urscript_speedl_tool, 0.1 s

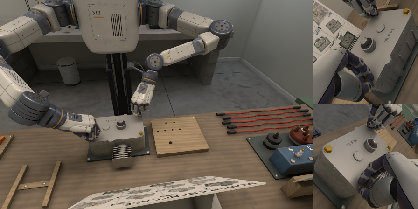R -235 489 397, 4 100 2, 90 -4 43, 1, tips 15 39 123, 24 54 124, 6 56 124, -10 41 57, -22 41 52. L -63 488 533, -1 100 -4, 42 4 91, 0, tips 16 -41 123, 23 -53 124, 6 -54 123, -9 -41 57, -22 -41 52. Base. Camera 604, 2 63 77, 100 -3 0

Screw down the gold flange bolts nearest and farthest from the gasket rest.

speedl(in_tool([0.005, 0.002, -0.003, -0.01, -0.07, 1.12]), a=5) # right
rq_move(255) # right
set_thumb([0.000, 0.000, 0.000]) # right
set_index([0.000, 0.000, 0.000]) # right
set_middle([0.000, 0.000, 0.000]) # right
set_ring([0.000, 0.000, 0.000]) # right
set_little([0.000, 0.000, 0.000]) # right
speedl(in_tool([0.001, 0.005, 0.000, 0.02, 0.06, 1.13]), a=5) # left
rq_move(255) # left
set_thumb([0.000, 0.000, 0.000]) # left
set_index([0.000, 0.000, 0.000]) # left
set_middle([0.000, 0.000, 0.000]) # left
set_ring([-0.005, -0.010, -0.005]) # left
set_little([0.000, 0.000, 0.000]) # left
set_base([0.000, 0.000, 0.00])
